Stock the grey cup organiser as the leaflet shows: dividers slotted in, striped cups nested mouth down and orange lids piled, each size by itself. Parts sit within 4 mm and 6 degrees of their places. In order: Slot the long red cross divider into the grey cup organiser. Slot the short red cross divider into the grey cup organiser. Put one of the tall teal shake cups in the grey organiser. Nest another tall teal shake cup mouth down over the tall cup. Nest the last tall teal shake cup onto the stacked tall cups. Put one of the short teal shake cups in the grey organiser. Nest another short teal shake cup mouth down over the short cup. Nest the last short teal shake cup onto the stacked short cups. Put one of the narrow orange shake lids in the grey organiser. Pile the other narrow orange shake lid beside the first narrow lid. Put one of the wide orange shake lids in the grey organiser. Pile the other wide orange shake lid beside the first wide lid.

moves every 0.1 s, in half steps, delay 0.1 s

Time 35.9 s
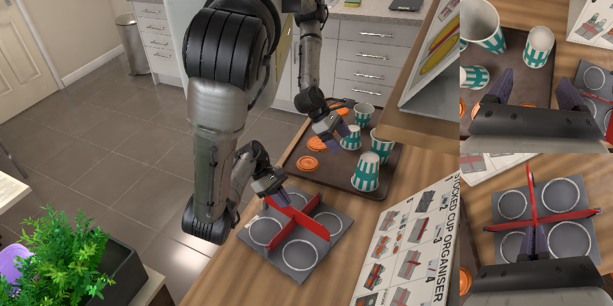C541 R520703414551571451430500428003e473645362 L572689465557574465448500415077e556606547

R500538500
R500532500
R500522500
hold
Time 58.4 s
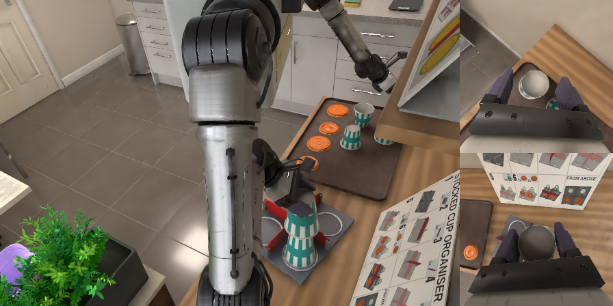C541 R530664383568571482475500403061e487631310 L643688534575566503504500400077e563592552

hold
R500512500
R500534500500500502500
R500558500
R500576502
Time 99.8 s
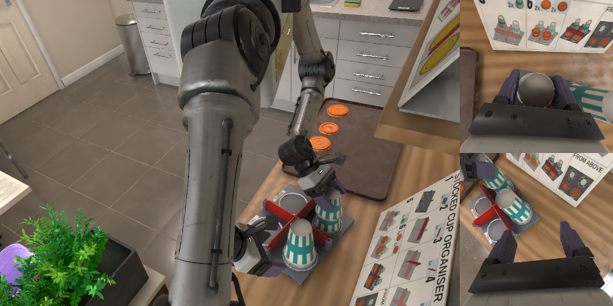C541 R506675356567571522531500405078e481595280 L554695407556569453436500423058e555638501

L500532502
L500526502500500500516
L500516500
hold
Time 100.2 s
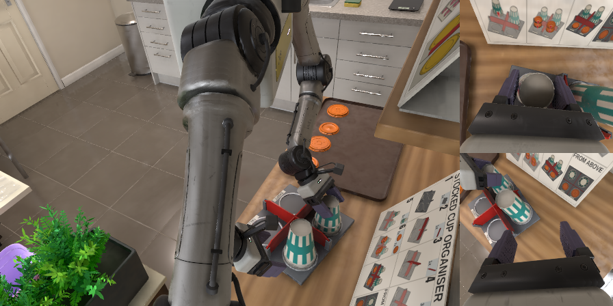C541 R506675356567571522531500405078e481595280 L554702407556569453436500423058e553639500

hold
hold
L500500500
hold
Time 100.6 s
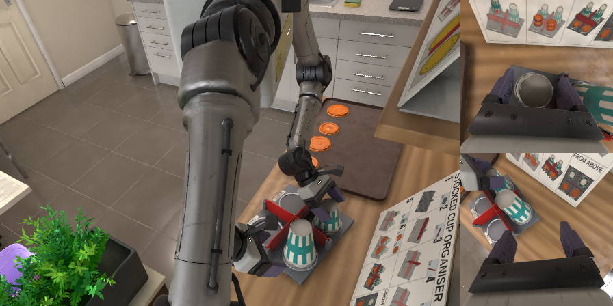C541 R506675356567571522531500405078e481595280 L554703407556569453436500423074e553639500

hold
L492480506
L486458515
L480444538501498502500
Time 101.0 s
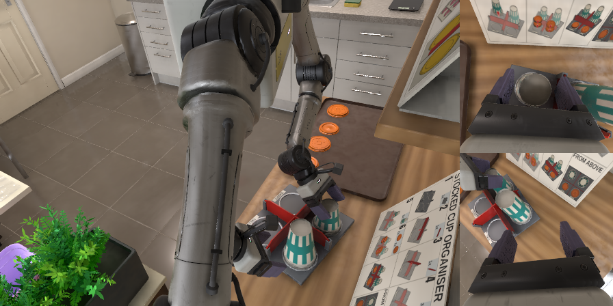C541 R506675356567571522531500405078e481595280 L553700408556569453436500423074e553639500

L480446561501496502513
L485468585501494502500e501472570
L491496601503492503500
L496518606503492503500
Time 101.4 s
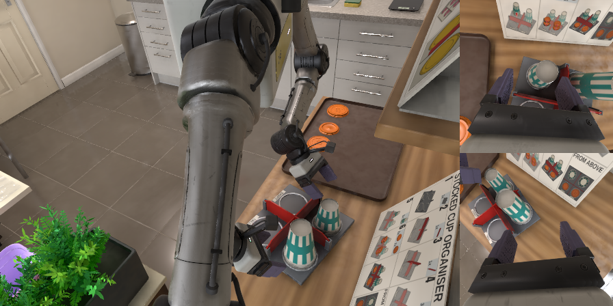C541 R505675356567571522531500405078e481595280 L549692421556570456438499421081e553635512

L493528608501494502500
L494534606501494502500
L496536606503492503500
L496536604503492503500
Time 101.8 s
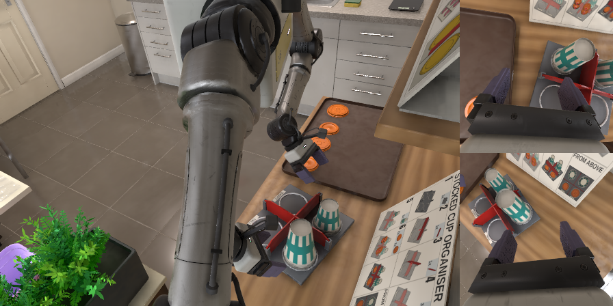C541 R506675357567571522531500405078e481595280 L548697443556572459442499418087e550627527

L494536604503492503500e492464548
L494536604501494502500e495466542
L495536602501494502500
L495536600503494503500
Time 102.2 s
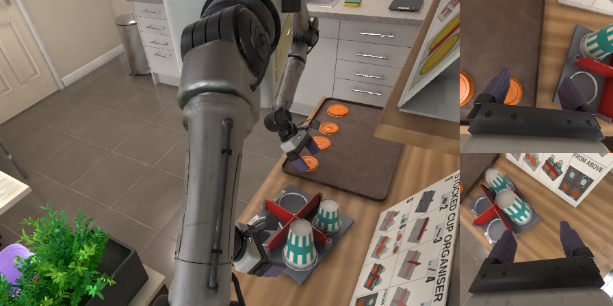C541 R506675356567571522531500405078e481595280 L547705465557574463446499416087e548620538

L496534588503494503500
L497534561501494502500
L499530535
L498520514
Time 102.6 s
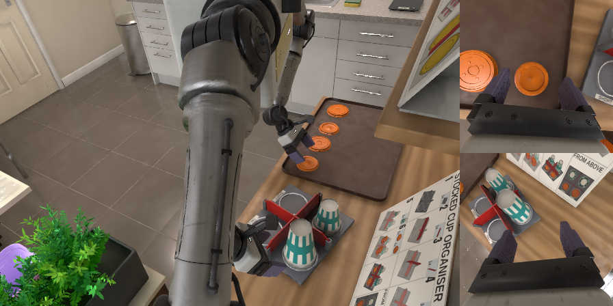C541 R506675357567571522531500405078e481595280 L546712481557575467450500413087e546615543

hold
hold
hold
L508506494
L515514489
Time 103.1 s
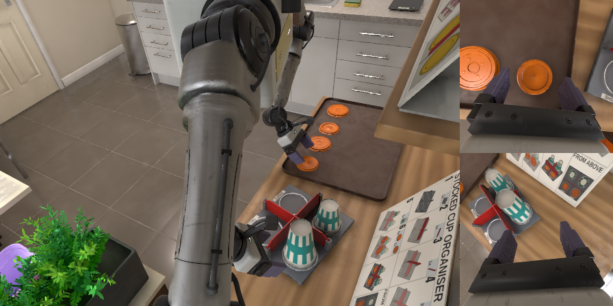C541 R506675356567571522531500405078e481595280 L546714482557575467450500413087e545616543

L522520485
L520522486
L515520491
L510518494
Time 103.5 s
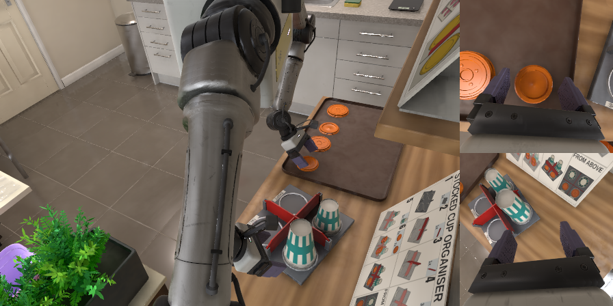C541 R506675356567571522531500405078e481595280 L549717479557575467450500413087e546618540

L505516497
L502514499
L500508500
hold
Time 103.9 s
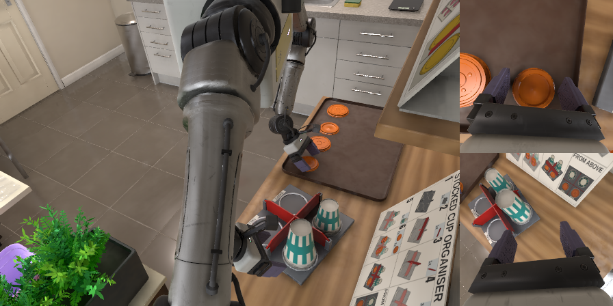C541 R506675356567571522531500405078e481595280 L551721479557575467450500413087e546620538

hold
L500500500500500500488
hold
hold
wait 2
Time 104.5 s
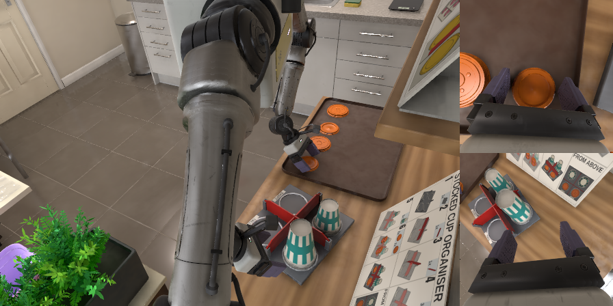C541 R506675356567571522531500405078e481595280 L551721479557575467450500413081e546621538

hold
hold
hold
L500478500
L497456495502502500500e512478518
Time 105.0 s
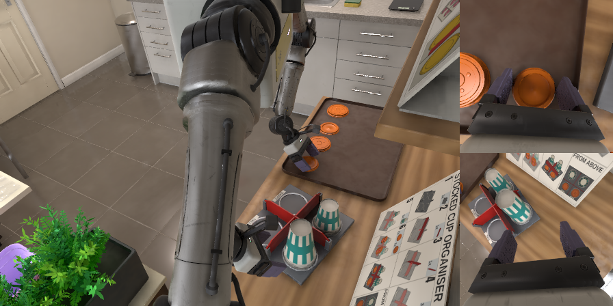C541 R506675356567571522531500405078e481595280 L551721479557575467450500413079e546621538

L490442475502506500500e514478516
L480442448500512500500e511490505
L468454422498518500500e505510489
L462468408498522500500e503526472
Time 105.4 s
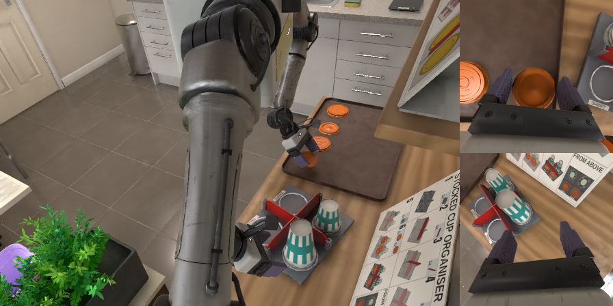C541 R506675356567571522531500405078e481595280 L548709471555576464445500416079e548617540

L457480400500524500500e502536459
L458484398500524500500e504538452
L458484398500526500500
L457484400500526500500
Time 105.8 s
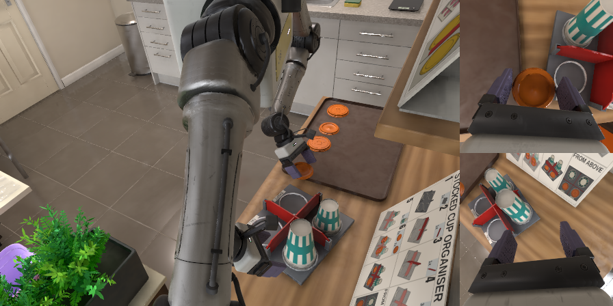C541 R506675356567571522531500405078e481595280 L538705448547576454430500429079e549625530

L459486403500524500500
L461492410500522500500
L472516433500516500500
L483540461500510502500
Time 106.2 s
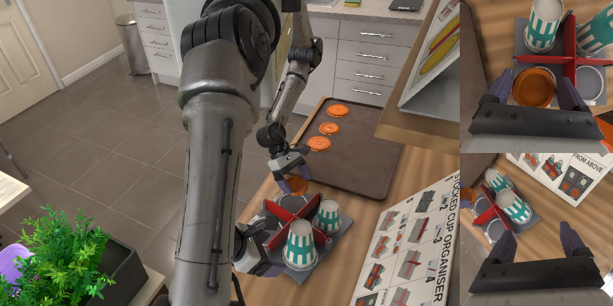C541 R506675356567571522531500405078e481595280 L531703431540576448421500439079e549631521

L493548486
L499542498e497512479
L500524502
L500508500
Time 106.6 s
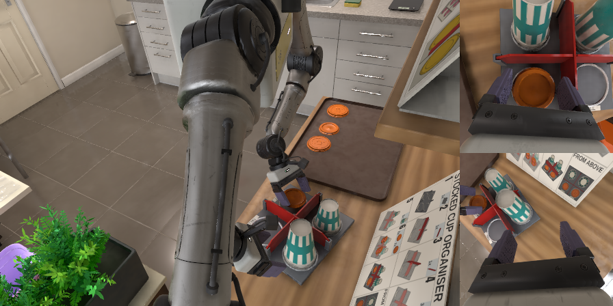C541 R506675357567571522531500405078e481595280 L530712428538576447419500442079e548635514

L500500500500500500500
L500500500
hold
L500502500
L500512502
L501522502
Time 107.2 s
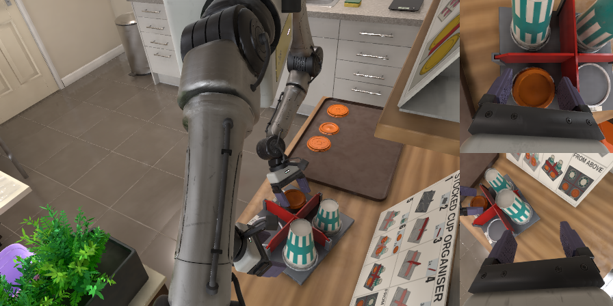C541 R506675356567571522531500405078e481595280 L530712428538576447419500442079e548636514

L500522500
L500518500
L500514500
L500514500500500500510
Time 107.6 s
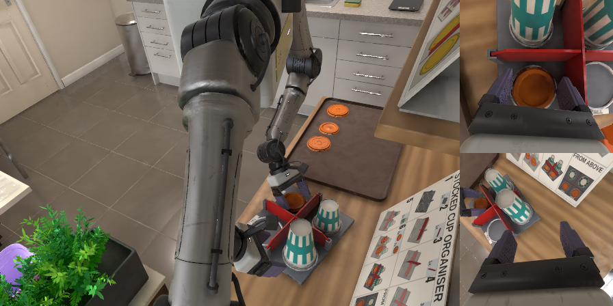C541 R506675356567571522531500405078e481595280 L530716428538576447419500441079e547637512

L500508500500500500508
hold
hold
hold
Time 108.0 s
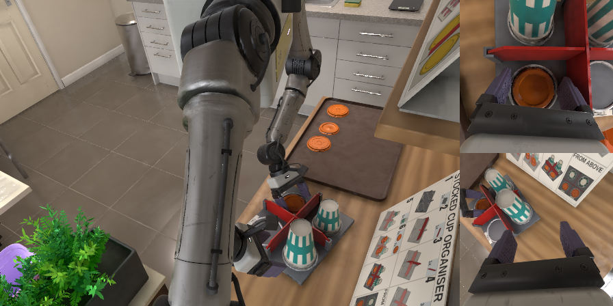C541 R506675356567571522531500405078e481595280 L530718428538576447419500442087e546637511

hold
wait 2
L499478506
L498454514500498500500
L508446541500492498500
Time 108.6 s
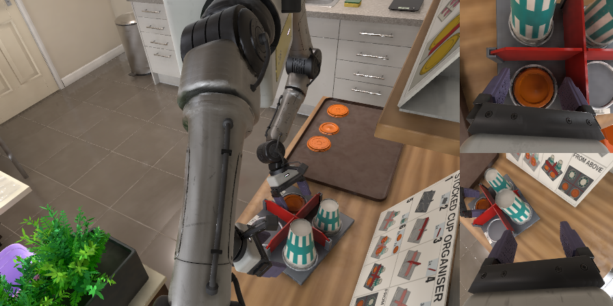C541 R506675356567571522531500405078e481595280 L530715429538576447419500441087e546637512

L524454570499484498500
L538474594499476498500e507456572
L550492605498472500500
L553502606499470498500
